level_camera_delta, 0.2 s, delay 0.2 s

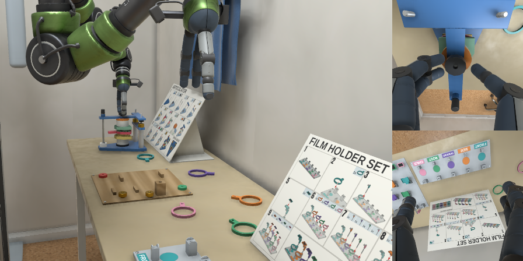R 6 79 723, -1 100 0, -21 0 98, 126, tips 0 -75 146, 12 74 147, -12 74 147. L -304 317 1785, -2 100 2, 27 2 -96, 40, tips 0 29 145, 12 -27 146, -12 -28 146. Base. Camera 481, 1 22 98, 100 -3 0

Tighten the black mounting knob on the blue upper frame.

R500500500500500500500t500500500i500500500m500500500 L503500502501390499501t500500500i500501500m500501500 B500500500
